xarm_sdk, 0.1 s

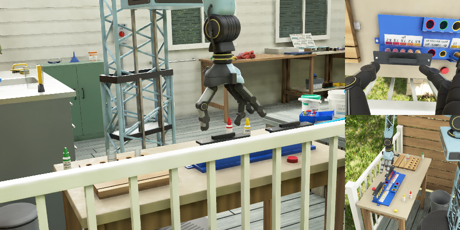R 588 -212 146, 0 0 -100, 32 95 0, 92, tips 0 -66 176, 30 124 158, 0 50 178, -30 124 158. Camera 1372 -1140 432, -72 66 -21, 68 73 -5
arm.set_servo_cartesian([588.2, -212.2, 146.1, -180.0, -0.3, 161.6])
arm.set_gripper_position(515)
arm.move_thumb(0.0, -65.5, 176.1)
arm.move_index(30.3, 124.1, 157.6)
arm.move_middle(0.0, 50.0, 178.4)
arm.move_ring(-30.3, 123.8, 157.6)

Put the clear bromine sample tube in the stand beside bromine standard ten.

arm.set_servo_cartesian([585.6, -215.8, 158.0, -180.0, -0.3, 161.6])
arm.set_gripper_position(407)
arm.move_thumb(0.0, -54.5, 176.1)
arm.move_index(30.3, 125.1, 156.7)
arm.move_middle(0.0, 39.0, 178.4)
arm.move_ring(-30.3, 125.0, 156.4)
